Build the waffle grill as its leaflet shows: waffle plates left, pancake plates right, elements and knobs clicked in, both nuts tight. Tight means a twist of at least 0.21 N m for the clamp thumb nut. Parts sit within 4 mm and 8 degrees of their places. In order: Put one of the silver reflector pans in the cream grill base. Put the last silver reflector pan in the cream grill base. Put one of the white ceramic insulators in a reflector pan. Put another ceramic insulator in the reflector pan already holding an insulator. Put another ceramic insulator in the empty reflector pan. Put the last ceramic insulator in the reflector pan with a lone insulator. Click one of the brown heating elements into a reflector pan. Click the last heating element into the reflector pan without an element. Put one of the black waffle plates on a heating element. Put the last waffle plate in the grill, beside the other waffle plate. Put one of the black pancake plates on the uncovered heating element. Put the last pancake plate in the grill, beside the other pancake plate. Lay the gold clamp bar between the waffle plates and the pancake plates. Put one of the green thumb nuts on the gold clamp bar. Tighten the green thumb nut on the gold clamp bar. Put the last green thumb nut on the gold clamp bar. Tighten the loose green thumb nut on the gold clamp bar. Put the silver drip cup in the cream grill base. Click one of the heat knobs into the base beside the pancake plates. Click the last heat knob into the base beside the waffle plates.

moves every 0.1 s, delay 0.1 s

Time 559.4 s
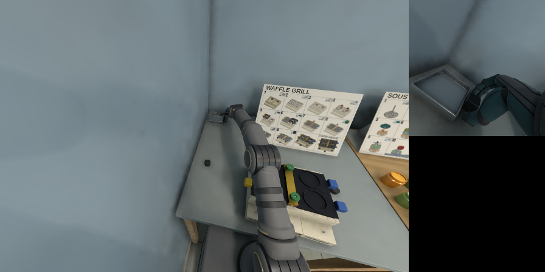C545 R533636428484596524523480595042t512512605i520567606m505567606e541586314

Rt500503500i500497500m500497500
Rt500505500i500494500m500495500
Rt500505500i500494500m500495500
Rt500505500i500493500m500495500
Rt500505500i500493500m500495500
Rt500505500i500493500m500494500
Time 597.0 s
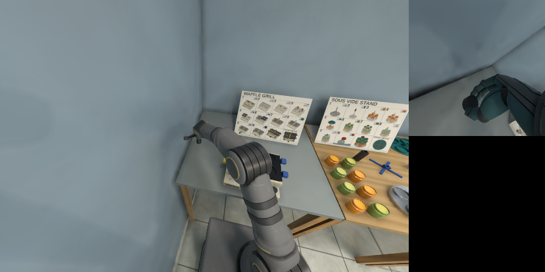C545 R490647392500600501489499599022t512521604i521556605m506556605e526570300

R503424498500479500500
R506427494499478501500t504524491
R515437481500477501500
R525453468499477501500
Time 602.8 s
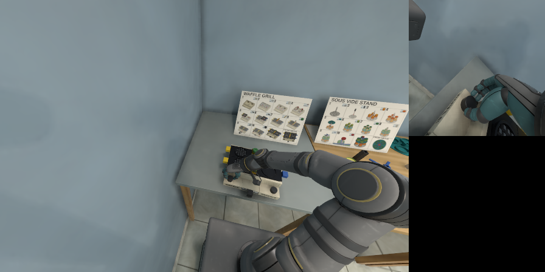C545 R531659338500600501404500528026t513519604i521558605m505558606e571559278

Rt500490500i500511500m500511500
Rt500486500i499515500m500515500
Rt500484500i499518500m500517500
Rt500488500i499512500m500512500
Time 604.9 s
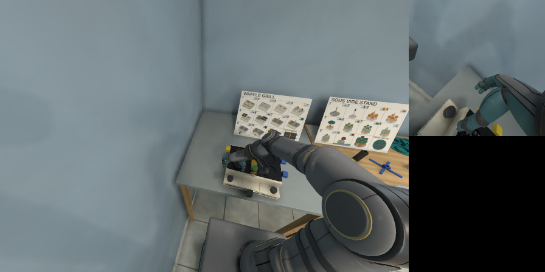C545 R531636338500600501404500528069t513498604i520580605m505580606e553550265

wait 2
R493489501496500501500t500495500i500506500m500506500
R484478503493500502500t500491499i500507500m500510500
R475466505488500503500i500507499
R471462506486500504500m500504499
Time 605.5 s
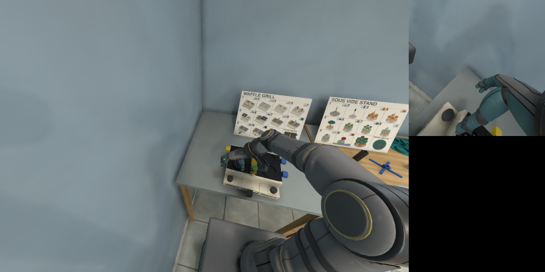C545 R529633338499600497404500528080t513493604i520586605m505585606e553550266

R473465505486500504500
R479471504490500504500
R487482502494501502500
hold
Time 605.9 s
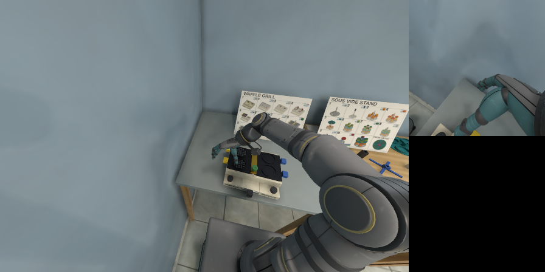C545 R519621339495598482404500528081t513490603i520589604m505589605e555551269

hold
R501500501500500501500
hold
hold
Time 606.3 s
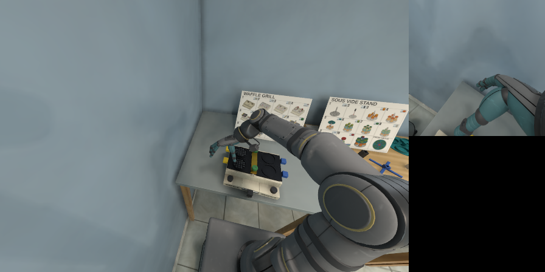C545 R518619339494598480404500529081t513490603i520589604m505589605e555551270

hold
hold
hold
hold
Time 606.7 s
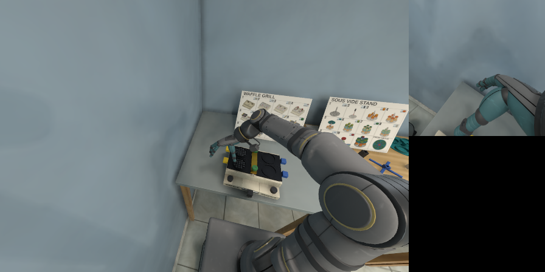C545 R518619339494598480404500529081t513490603i520589604m505589605e556551270

hold
hold
hold
hold
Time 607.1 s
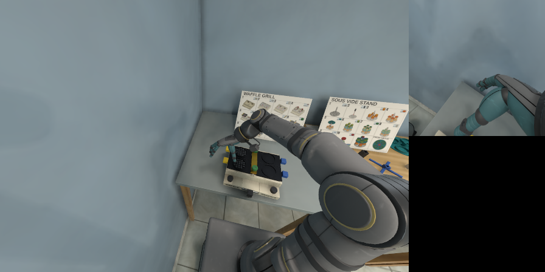C545 R518619339494598480404500529081t513490603i520589604m505589605e556551270

hold
hold
hold
hold
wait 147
done
